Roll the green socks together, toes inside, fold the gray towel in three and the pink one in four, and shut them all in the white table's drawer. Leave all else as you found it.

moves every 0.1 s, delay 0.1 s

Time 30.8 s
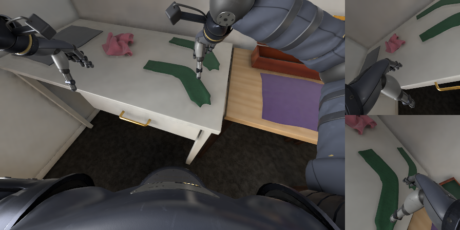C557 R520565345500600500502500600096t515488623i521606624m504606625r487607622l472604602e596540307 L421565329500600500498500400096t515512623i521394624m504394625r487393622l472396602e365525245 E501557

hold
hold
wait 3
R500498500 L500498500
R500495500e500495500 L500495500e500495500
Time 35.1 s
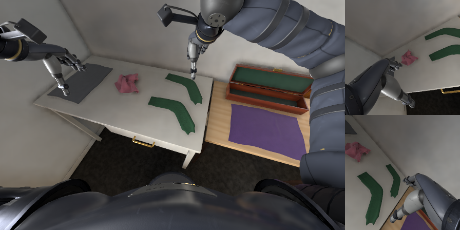C557 R517565346500600500500500600096t515488623i521606624m504606625r487607622l472604602e594540310 L418565327500600500500500400096t515512623i521394624m504394625r487393622l472396602e365525241 E500557

hold
hold
R500499500 B500500503
B500500511
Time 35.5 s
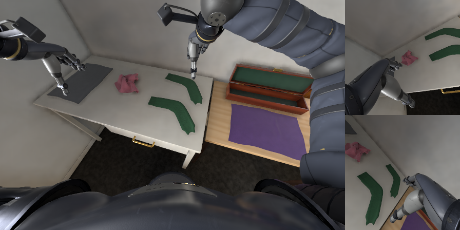C557 R517565346500600500500500600096t515488623i521606624m504606625r487607622l472604602e594540310 L418565327500600500500500400096t515512623i521394624m504394625r487393622l472396602e365525241 E500557

B500500523
L499500499 B500500534
L498500499 B500500543
R498499500 L498500499 B500500551
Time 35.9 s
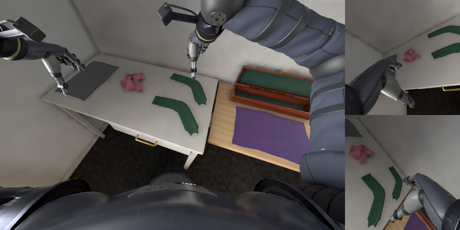C557 R517565346500600500500500600096t515488623i521606624m504606625r487607622l472604602e592540311 L418565327500600500500500400096t515512623i521394624m504394625r487393622l472396602e364525239 E500557

B500500559
R499500500 B500500566
B500500572
L499499499 B500500576
